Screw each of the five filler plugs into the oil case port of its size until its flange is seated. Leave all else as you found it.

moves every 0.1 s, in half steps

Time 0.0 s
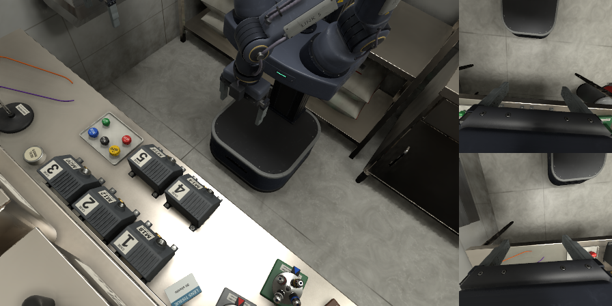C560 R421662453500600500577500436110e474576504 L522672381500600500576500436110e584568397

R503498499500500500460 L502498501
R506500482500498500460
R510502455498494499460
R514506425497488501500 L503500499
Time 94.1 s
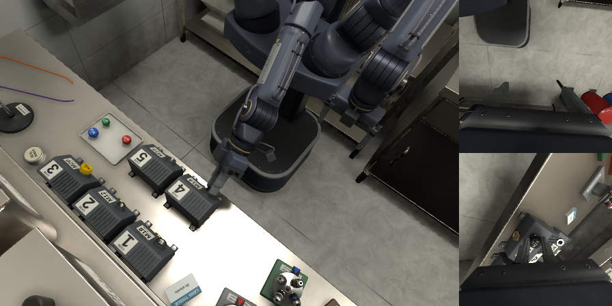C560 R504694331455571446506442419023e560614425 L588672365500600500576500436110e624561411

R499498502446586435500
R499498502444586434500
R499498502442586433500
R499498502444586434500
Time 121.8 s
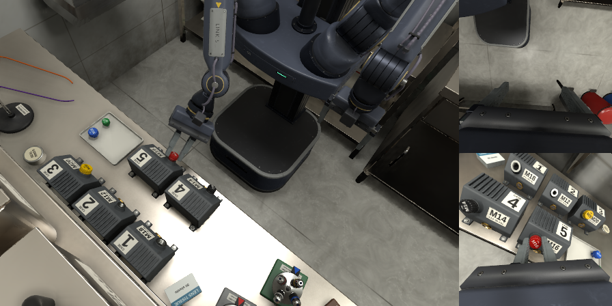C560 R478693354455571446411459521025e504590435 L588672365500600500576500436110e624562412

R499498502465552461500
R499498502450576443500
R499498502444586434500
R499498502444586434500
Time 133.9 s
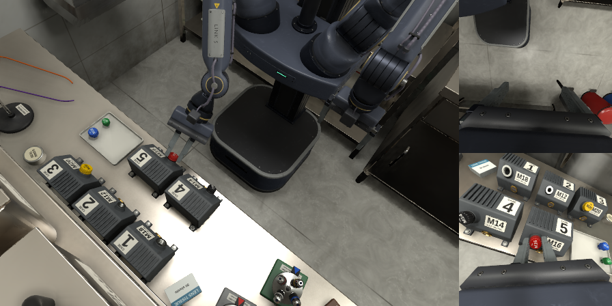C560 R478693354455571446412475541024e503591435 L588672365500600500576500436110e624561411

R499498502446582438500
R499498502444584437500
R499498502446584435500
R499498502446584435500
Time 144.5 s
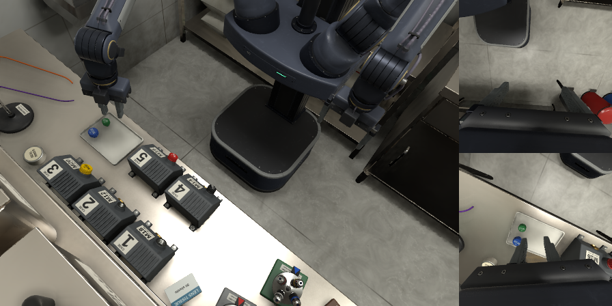C560 R432690386496600494599503488034e456616464 L588672365500600500576500436110e625562412

R442534524517454491500
R460534516509468496500
R479528508503482499500
R492514505
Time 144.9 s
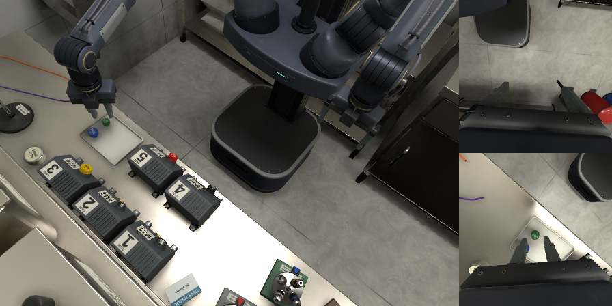C560 R424697388501600500600499508034e455625459 L588672365500600500576500436110e625562412

hold
hold
R500498500
hold
R502504501
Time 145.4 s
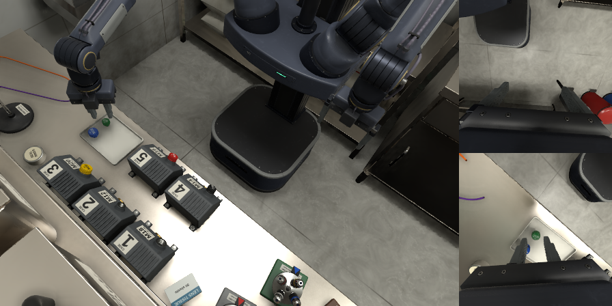C560 R424697388500600500600500508034e455625459 L588672365500600500576500436110e625562412

R502516501502498501500
R502528501
R503530499
R502526501
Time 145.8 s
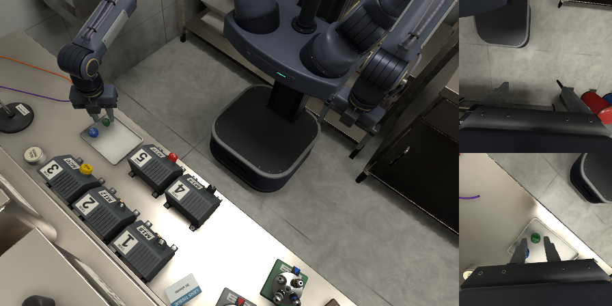C560 R424702388500600500600500509034e455628458 L588672365500600500576500436110e625562412

R501520503
R501512503e496518502
R500504500e499512502
hold
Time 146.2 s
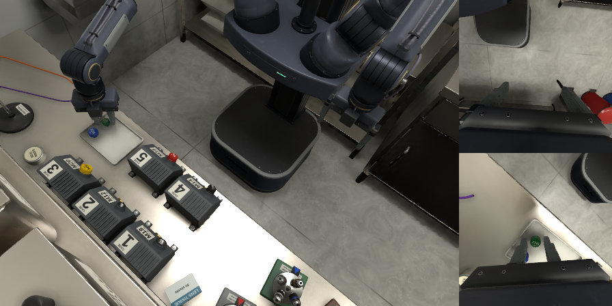C560 R424705388500600500600500509034e455631458 L588672365500600500576500436110e624561412

hold
R502498501500500500467
hold
hold
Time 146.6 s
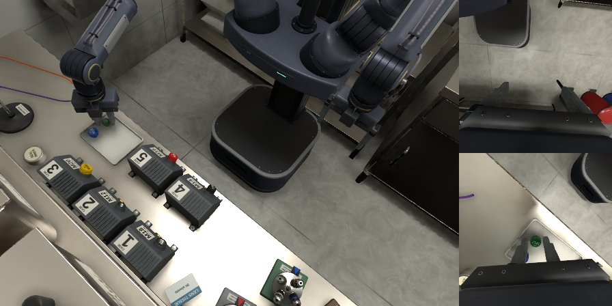C560 R424705388500600500600500509024e455631458 L588672365500600500576500436110e624561411

R501498503
hold
hold
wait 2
R505472496
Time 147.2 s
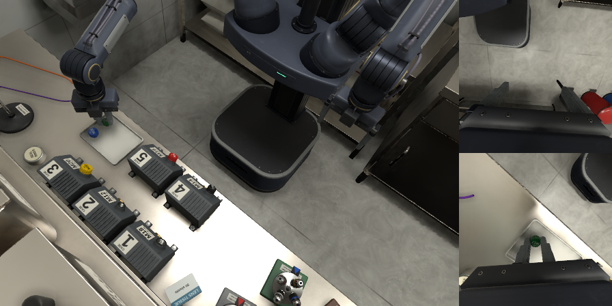C560 R424705388500600500600500509020e455630458 L588672365500600500576500436110e624561412

R510446487496500502500
R521426461481500517500
R532424435464500530500
R544430410448500544500e505428531
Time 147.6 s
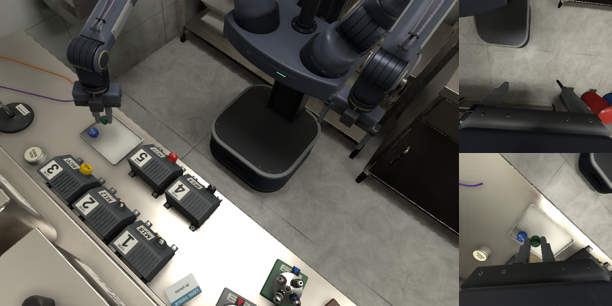C560 R428692380488599488599513508020e456619462 L588672365500600500576500436110e624561412

R554440390436500553500e518432513
R563454382438496549500e532450477
R565466387453488544500e542472448
R554480413490458548500
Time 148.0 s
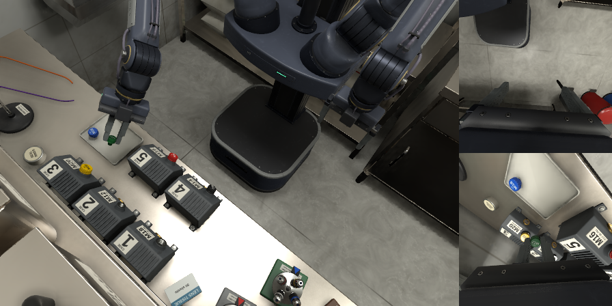C560 R440682356458576450588548498020e462608458 L588672365500600500576500436110e624561411

R541490438526430558500
R523496460547420563500
R522498467551420563500
R520498470551418563500e521510468
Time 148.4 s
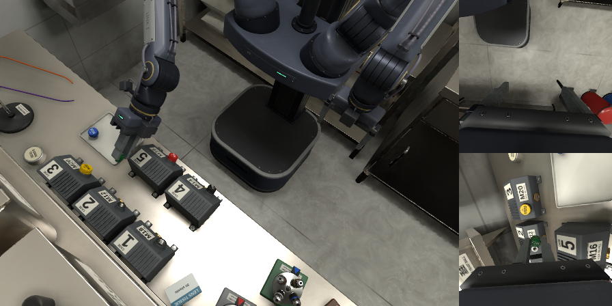C560 R447681345455571446545570554020e469608449 L588672365500600500576500436110e624561411

R519498472553416564500e519512472
R516500472553416564500e519512472
R517500471552416566500e522510471
R519502472551418563500e521512473
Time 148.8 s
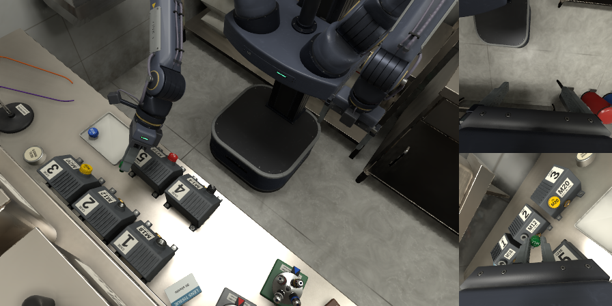C560 R450681339455571446471546584020e473610443 L588672365500600500576500436110e624561412

R517502471552416566500e522516471
R517504468551418563500e522520471
R518506466549420562500e524524468
R514510464543430553500e524530468
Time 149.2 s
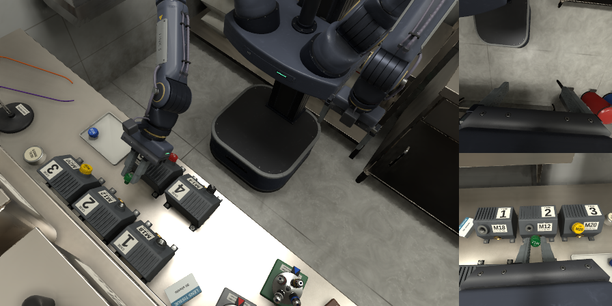C560 R454683331455571446417489555020e478613437 L588672365500600500576500436110e624561411

R510514467532448540500e522534471
R505508480519470523500e515524479
R501500494e503512495
Re498506499
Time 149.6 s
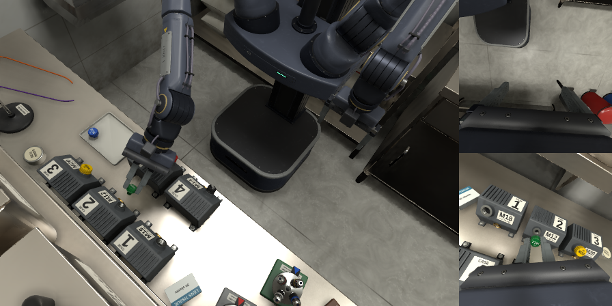C560 R456685326455571446411466530020e481618433 L588672365500600500576500436110e624561411

hold
R501498503
hold
R494504499
R485516491499500502500
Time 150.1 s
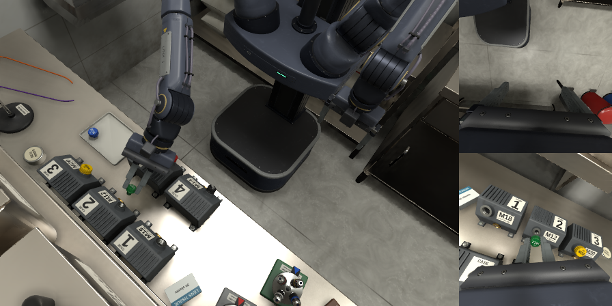C560 R455685326455571446411466530020e481619433 L588672365500600500576500436110e624561412

R480526486
R484526484
R488518486
R492512490
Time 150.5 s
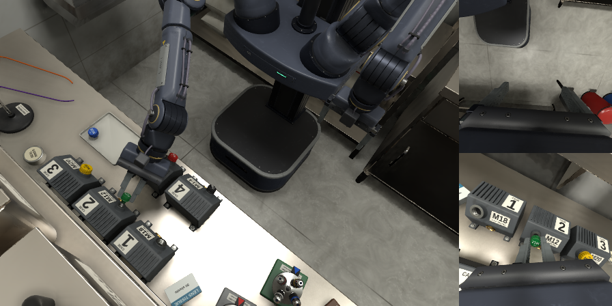C560 R452691323455571446411466530020e482626429 L588672365500600500576500436110e624561412

R491508495
R495506497
R497504498488518486500
R498500499467550462500
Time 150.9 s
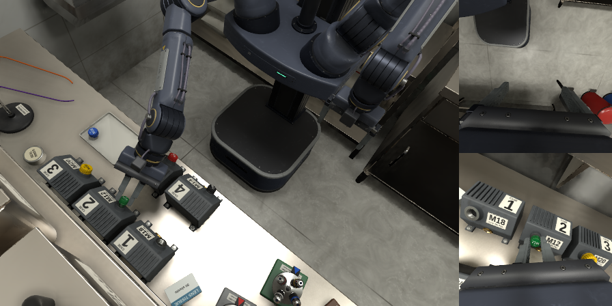C560 R450692321455571446411470535021e483629428 L588672365500600500576500436110e624561412

R498500499454572445500
R498500499448580439500
R498500499447582436500
R498500499446582435500e497510498
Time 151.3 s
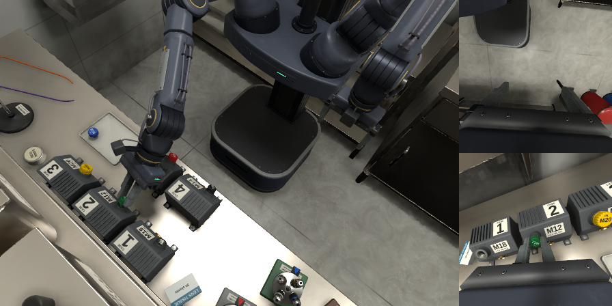C560 R451692321455571446443524579021e484629428 L588672365500600500576500436110e624561411

R498500499446584435500
R498500499446584435500
R498500499447582436500
R497500501447582436500
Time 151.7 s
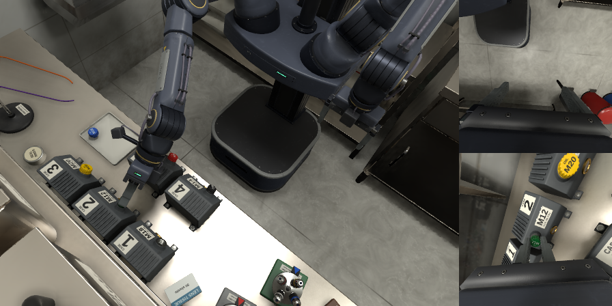C560 R451692321455571446515566573021e484629428 L588672365500600500576500436110e624561411

R497500501447582436500
R497500501446584435500e498510499
R497500501446584435500
R497500501447582433500
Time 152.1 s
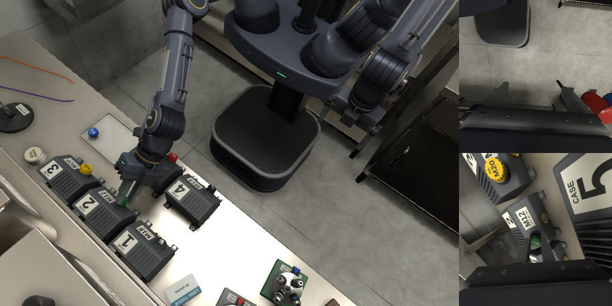C560 R450692321454570446576563517021e484629428 L588672365500600500576500436110e624562412

R497500501447582436500
R499500502446584435500
R499502502446582435500
R499502502447580436500
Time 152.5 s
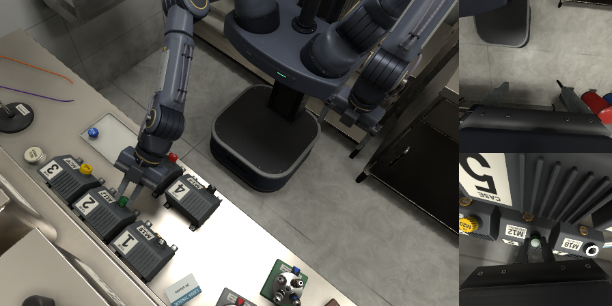C560 R450692321454570446585516449021e485629428 L588672365500600500576500436110e624562412

R499502502447580436500e496506502
R501500503447580436500
R501500503447582436500
R502500504446582438500
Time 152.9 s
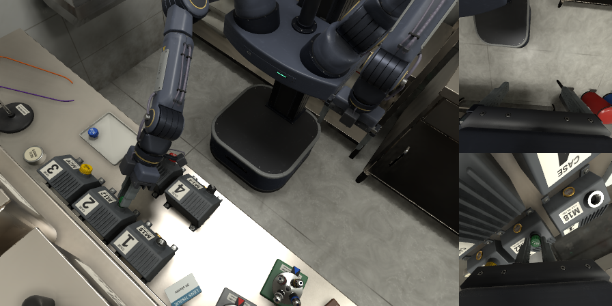C560 R450692321454571446534458416021e485629428 L588672365500600500576500436110e624561411

R502498504446580438500e495498504
R504498505446580438500
R504496505446582438500
R504496505448580439500
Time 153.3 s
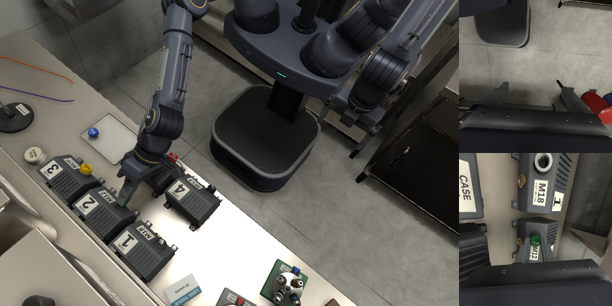C560 R450692321454571446461430441021e484628428 L588672365500600500576500436110e624561412

R504494505459562452500
R504494505478532475500
hold
hold
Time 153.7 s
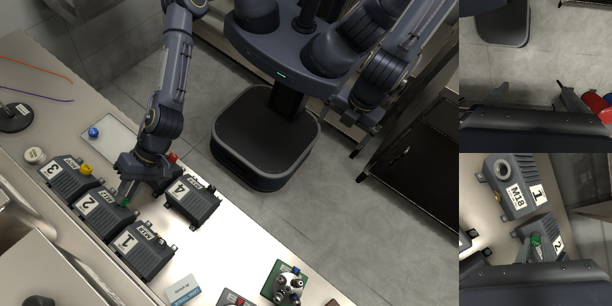C560 R450692321455571446432433469021e484627428 L588672365500600500576500436110e625561412

R504494505500500500510
hold
hold
hold
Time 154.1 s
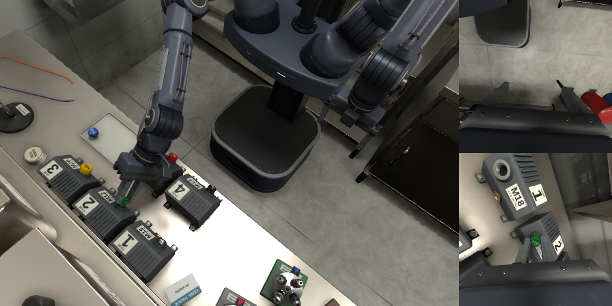C560 R450692321455571446432434470023e484627428 L588672365500600500576500436110e625561412

hold
hold
R499500502504494505500
R499500502523464528500e497510501
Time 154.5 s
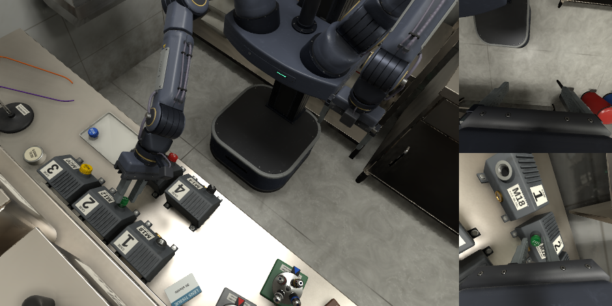C560 R450692322455571446433433468031e484627428 L588672365500600500576500436110e624561412

R500498500541432552500
R499498502551418563500
R499498502554416565500
R500500500553416567500
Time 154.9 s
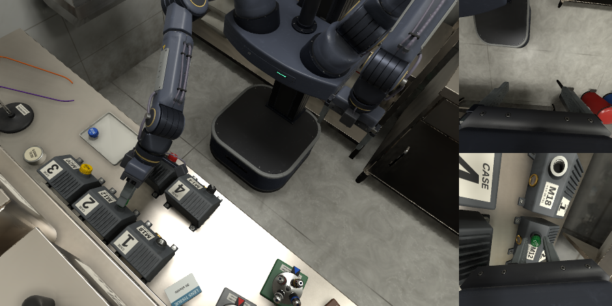C560 R450692321455571446495437422031e484628428 L588672365500600500576500436110e624561411

R500500500552416566500
R500500500555412568500e496512502
R499498502554416565500
R500498504554416565500
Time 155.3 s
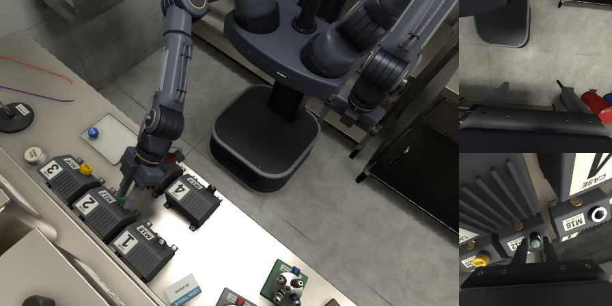C560 R450692321455570445566485426031e484629428 L588672365500600500576500436110e624561412

R501498503555414568500
R501498503555414568500
R501498503555412568500
R501498503554414565500
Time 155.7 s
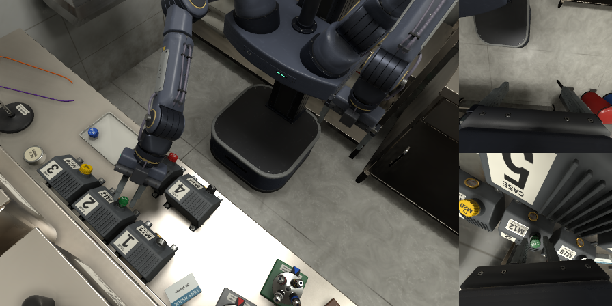C560 R450692321455570445588546486031e484628428 L588672365500600500576500436110e624561412

R498498503554416565500
R501498503553414567500e496508500
R501498503555412568500
R501498503555414568500
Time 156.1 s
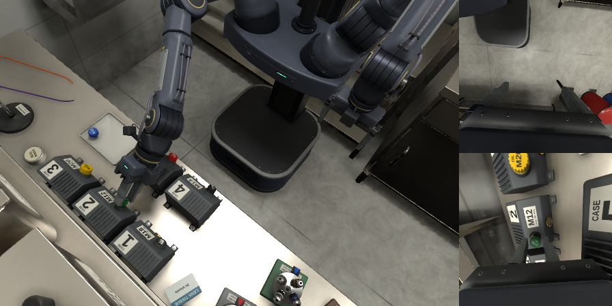C560 R450692321455571445544571555031e483629428 L588672365500600500576500436110e624562412

R501498503555414568500
R501498503555414568500
R499498502553414567500
R499498502553414567500
